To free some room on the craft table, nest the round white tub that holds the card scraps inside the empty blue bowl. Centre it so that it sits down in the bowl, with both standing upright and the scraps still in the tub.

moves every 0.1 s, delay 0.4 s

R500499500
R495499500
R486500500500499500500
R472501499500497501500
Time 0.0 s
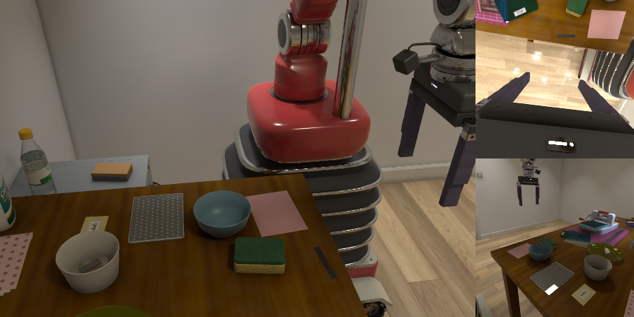C533 R575601393500600499487501599128

R461503499499495501500
R451504499499494501500
R445504499499493502500
R442504499499492502500
R442504499499490502500
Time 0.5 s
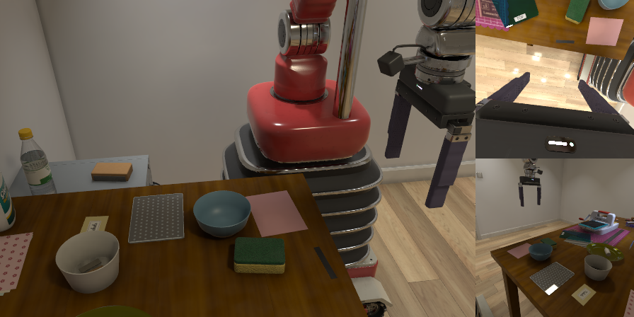C533 R568602393499600499484501599128

R442504498499490503500
R442505498499489503500
R442504498498489503500
R442504498498489503500
R443504499499489503500
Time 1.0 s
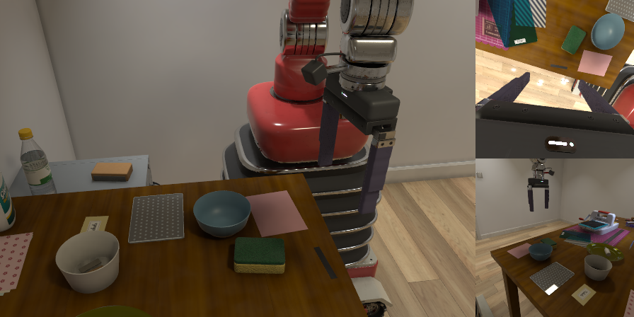C533 R539604392497600497470502595128

R442504498499488503500
R442504498498488504500
R443504498498488504500
R443504498498488503500
R442504498498489503500
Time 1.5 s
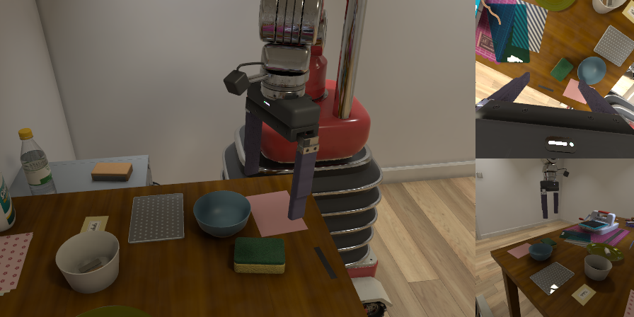C533 R510607391494600494452503587128

R442505498498489503500
R443505498499490503500
R443507498499490503500
R444509498499491503500
R444512498498492502500
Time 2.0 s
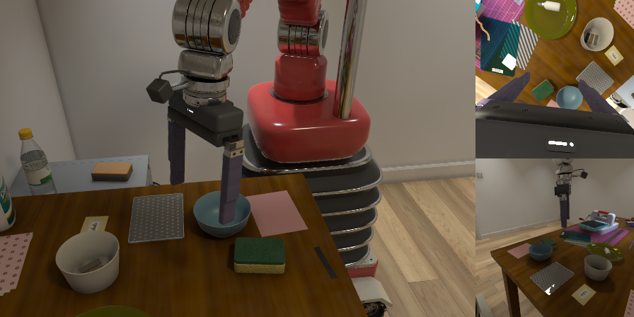C533 R480610390491599489434502575128

R445516498498493502500
R449520498499494502500
R455523499499496502500
R465523499
R476520499
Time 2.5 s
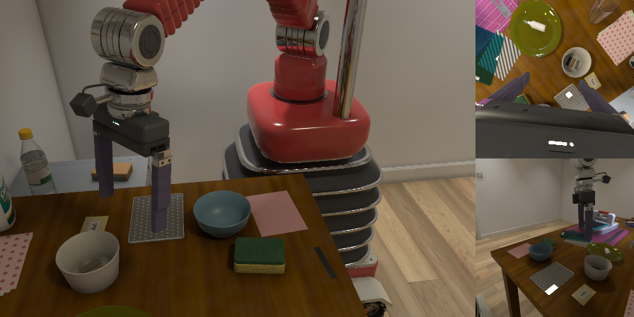C533 R451615388489598485422501563128

R486515499
R492510500
R496505500
R499501500
hold
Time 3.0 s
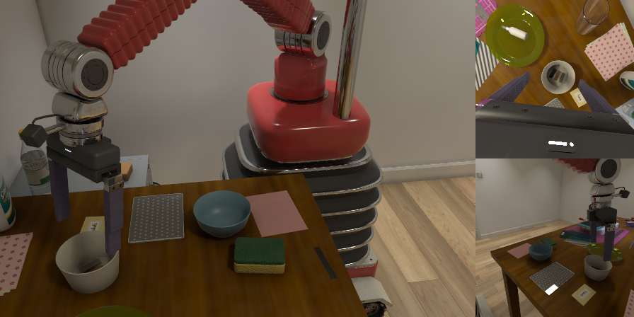C533 R432626388489598484419500559128

hold
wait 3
R501498500
hold
hold
R500498500
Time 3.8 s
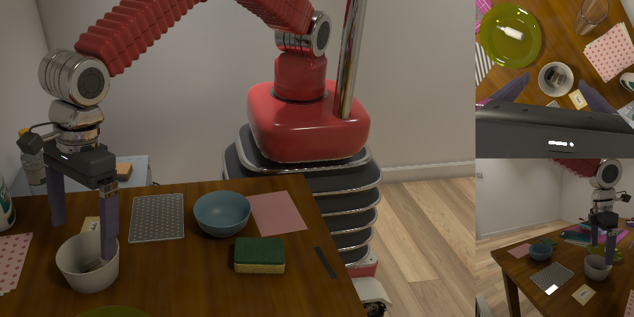C533 R431629388488598484420500559128

hold
R500500501
R499508502
R497516503500500500497
R497523503
R498525502
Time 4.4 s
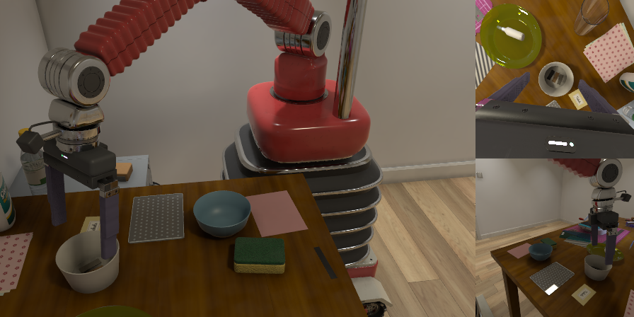C533 R431628388488598484420500559128

R500522501
R501516500
R501508500500500500497
hold
R500498500500500500497
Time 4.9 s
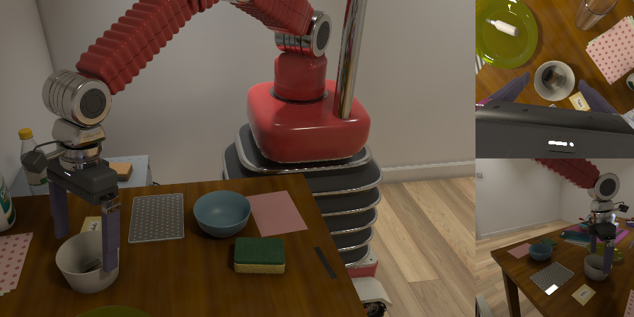C533 R430638389488598484420500559125

hold
R500499500500500500497
hold
R500499500500500500497
hold
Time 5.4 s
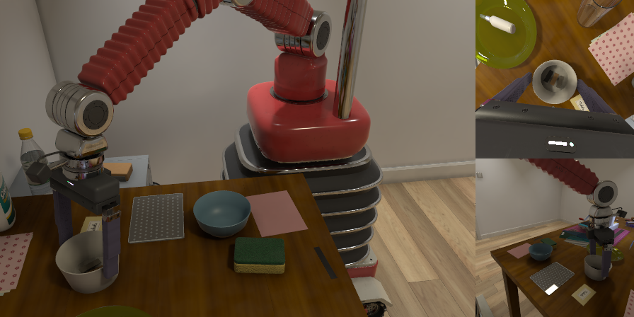C533 R430642389488598484420500559119

R500498500500500500497
hold
R501499500500500500497
hold
R501498500
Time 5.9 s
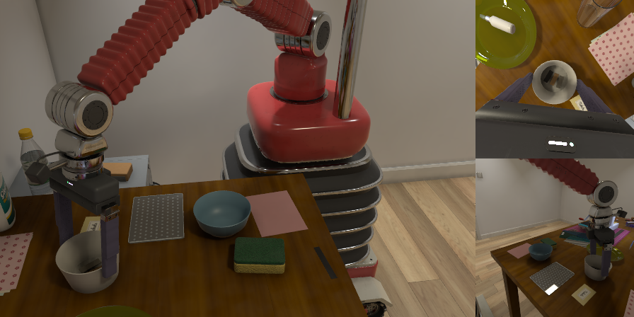C533 R430642389488598484420500559110

R500492500500500500497
R500485500
R500475500
R500469500
R500465500
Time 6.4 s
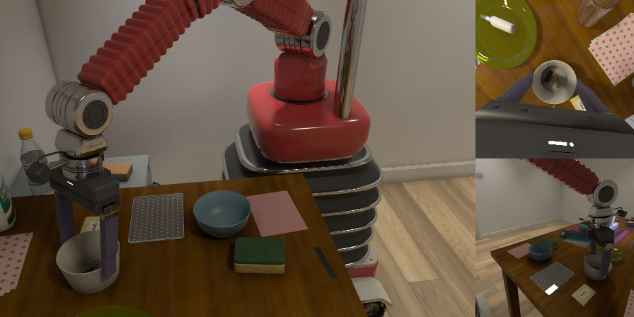C533 R430641389488598484420500559108

R500467500
R500474500
R500481500
R500490500
hold
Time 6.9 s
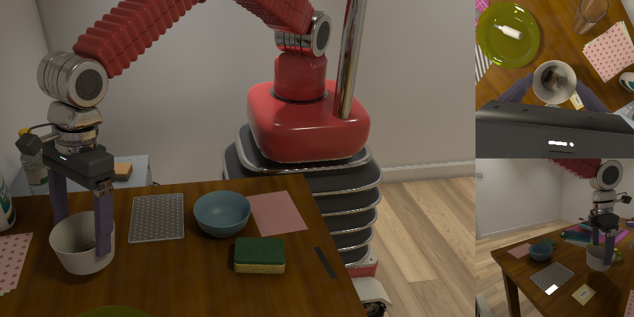C533 R430628389488598484420500559108

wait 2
R502499501
R508499504500499500500
R515498508
R525498514500498500500
R533498518500497500500
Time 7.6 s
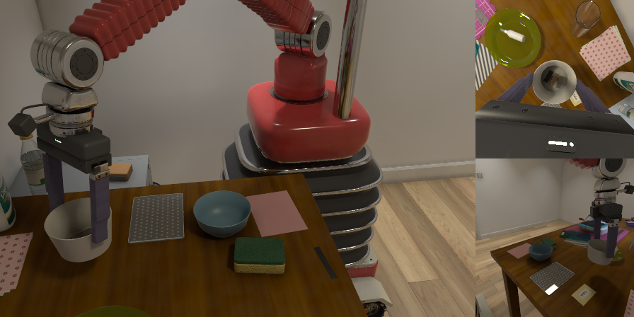C533 R430622389488598484420500559108

R541498522500496500500
R545499525500496500500
R547499527500495500500
R547499526501495500500
R547498526501494500500
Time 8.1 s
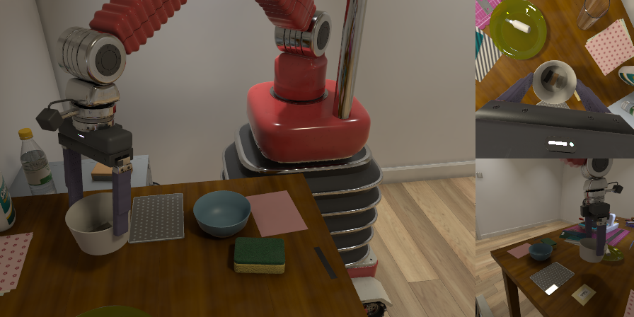C533 R439622394489598483418500557108

R547499526501495499500
R547499526500495499500
R546500525500496499500
R542501523501496500500
R536502520501497500500
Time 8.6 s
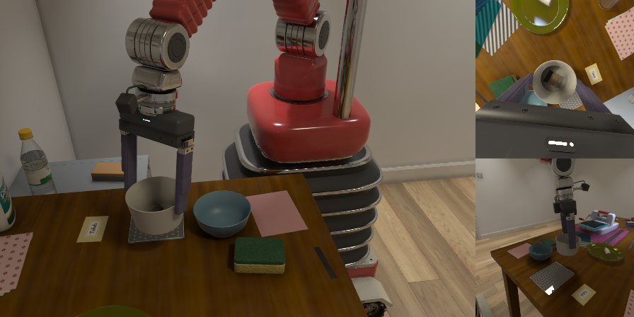C533 R462622407489598482413499550108

R527503516
R519502511
R509501506
hold
R500499500500500499500
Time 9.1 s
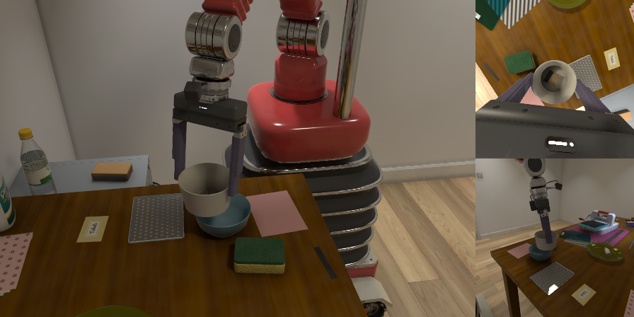C533 R484623419490598482410499543108

hold
hold
R501507498
R502515497
R502522498
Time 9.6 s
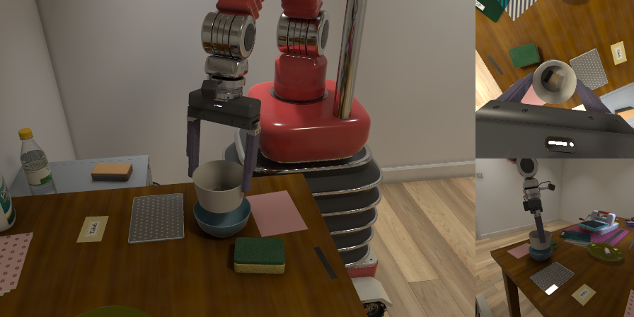C533 R489624422491598482410500543108

R501522499
R500518500
R500512500
R500509500
R500508500
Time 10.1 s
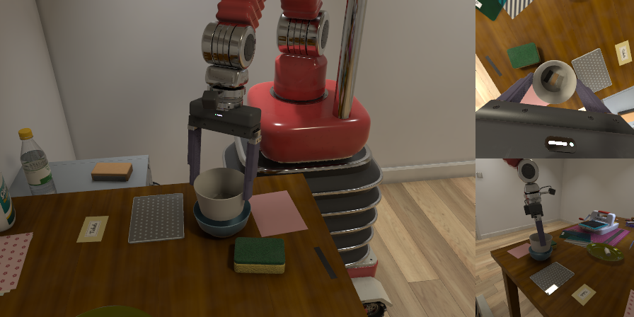C533 R490630421492598482410500543108

R500505500
hold
hold
R501499500500500500520
hold
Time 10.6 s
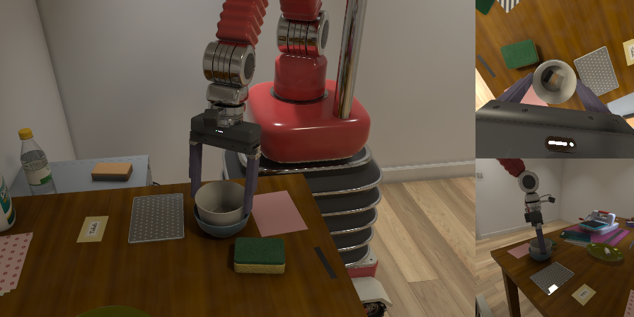C533 R489637421492598482410500543108

hold
hold
hold
hold
R500497500
R500490500
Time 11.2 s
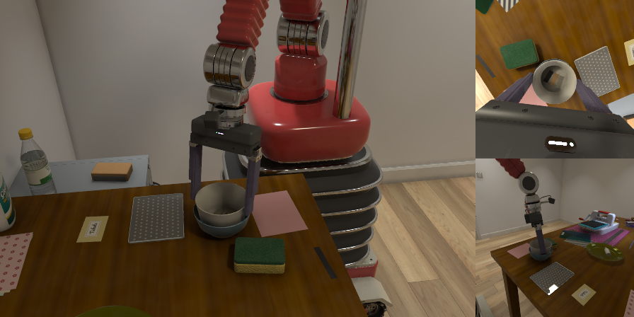C533 R490638421491598482410500543115

R500480500
R500468501
R501458503
R502453505
R503455506
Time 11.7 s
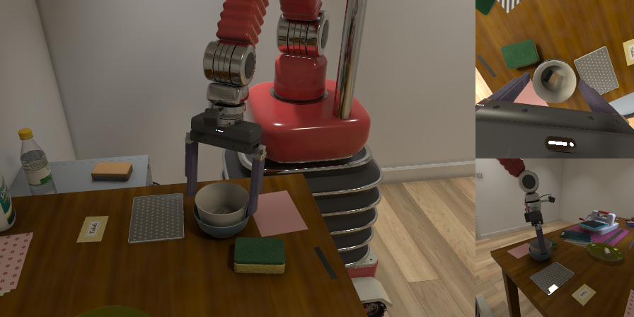C533 R490635421492598482410500543128

R503465505
R503476504
R502487502
hold
hold
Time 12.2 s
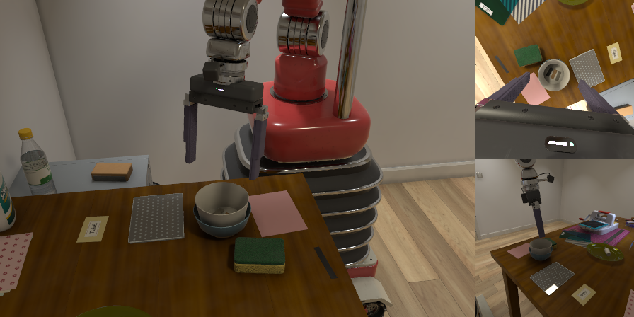C533 R490615423491598481410500543128

hold
hold
hold
hold
hold
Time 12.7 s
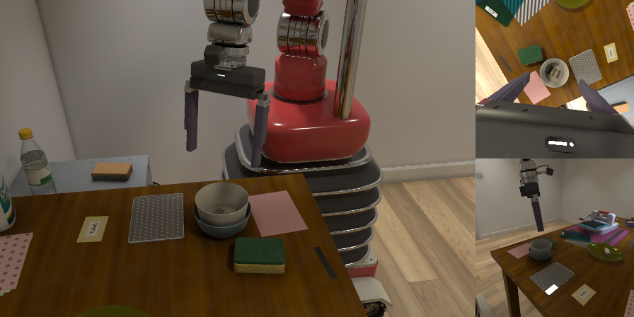C533 R491610424491598482410500543128

hold
hold
hold
hold
hold
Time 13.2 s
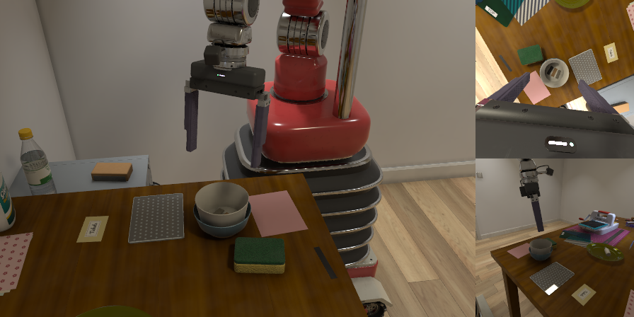C533 R491610424491598482410500543128

done
